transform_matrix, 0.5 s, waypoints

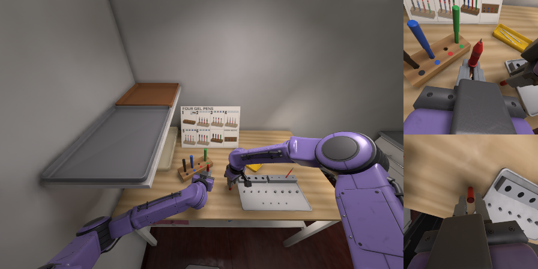R 523 -129 827, 0 0 -100, 63 -78 0, 22. L 545 2 872, 84 -22 -50, -25 -97 0, 11. Base. Camera 135 6 1492, 76 5 -65, 7 -100 0
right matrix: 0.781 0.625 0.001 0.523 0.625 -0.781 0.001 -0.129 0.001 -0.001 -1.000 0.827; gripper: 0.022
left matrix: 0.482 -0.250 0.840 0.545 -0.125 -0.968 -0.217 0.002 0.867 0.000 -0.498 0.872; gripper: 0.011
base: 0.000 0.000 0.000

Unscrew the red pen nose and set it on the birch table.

right matrix: 0.827 0.562 -0.003 0.525 0.562 -0.827 0.003 -0.113 0.000 -0.004 -1.000 0.970
left matrix: 0.482 -0.250 0.840 0.545 -0.125 -0.968 -0.217 0.003 0.868 0.000 -0.497 0.872; gripper: 0.000
